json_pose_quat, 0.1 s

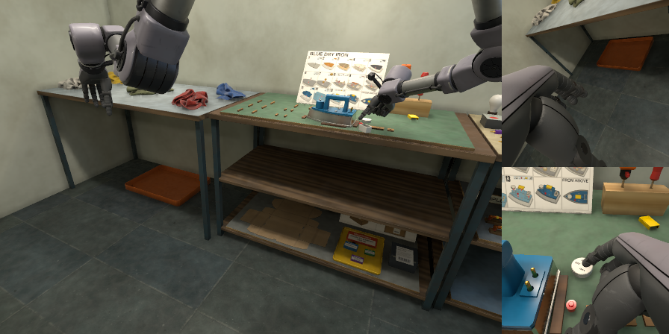R 393 -521 840, 47 22 -85, 32 -95 -7, 66, tips 15 -9 124, 25 101 126, 5 44 74, -11 40 66, -27 38 60. L 592 424 930, 0 0 -100, -100 0 0, 96, tips 15 12 123, 26 -105 124, 5 -106 125, -16 -106 122, -40 -102 103. Base. Camera -384 433 1141, 80 -42 -43, -47 -88 1
{"right": {"position": [0.393, -0.521, 0.840], "rotation": [0.075, -0.951, -0.146, -0.261], "gripper": 0.066, "thumb": [0.015, -0.009, 0.124], "index": [0.025, 0.101, 0.126], "middle": [0.005, 0.044, 0.074], "ring": [-0.011, 0.040, 0.066], "little": [-0.027, 0.038, 0.060]}, "left": {"position": [0.592, 0.424, 0.930], "rotation": [0.000, 0.707, -0.707, 0.000], "gripper": 0.096, "thumb": [0.015, 0.012, 0.123], "index": [0.026, -0.105, 0.124], "middle": [0.005, -0.106, 0.125], "ring": [-0.016, -0.106, 0.122], "little": [-0.040, -0.102, 0.103]}, "base": [0.000, 0.000, 0.000]}

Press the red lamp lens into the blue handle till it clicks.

{"right": {"position": [0.396, -0.516, 0.821], "rotation": [0.067, -0.960, -0.141, -0.231], "gripper": 0.050, "thumb": [0.015, 0.004, 0.123], "index": [0.024, 0.091, 0.126]}, "left": {"position": [0.592, 0.425, 0.930]}}
